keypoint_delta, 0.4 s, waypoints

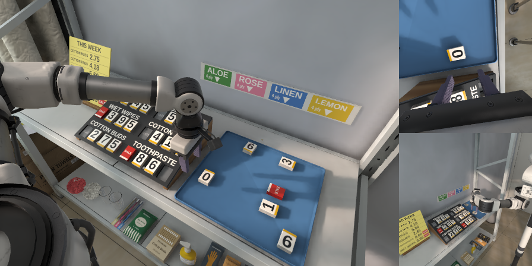R -12 482 434, 3 100 7, -50 8 -86, 54. Base. Camera 567, 2 66 75, 100 -2 0

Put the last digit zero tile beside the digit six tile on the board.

R552538509489506483489494482 B500500500
